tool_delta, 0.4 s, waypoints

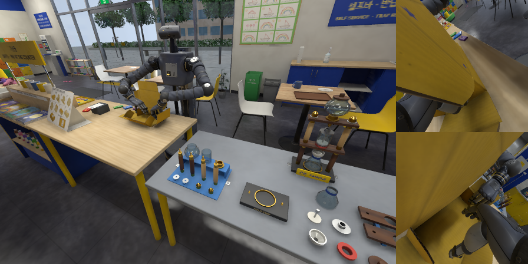R -497 548 1283, 4 100 -1, 96 -4 -27, 92, tips 13 -5 124, 21 102 125, 5 101 126, -13 103 121, -28 101 104. L -343 574 1217, -3 100 2, 87 4 -49, 0, tips 15 -38 124, 19 -50 125, 5 -51 125, -12 -46 121, -28 -49 109. Base. Camera 1394, -2 51 86, 100 4 0

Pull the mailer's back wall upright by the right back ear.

R508448428488498512503t501497500i500500501m500501500r500500500l500501500 L500501503500500500500t501482493i500512495m500505497r500501499l500500500 B500500500
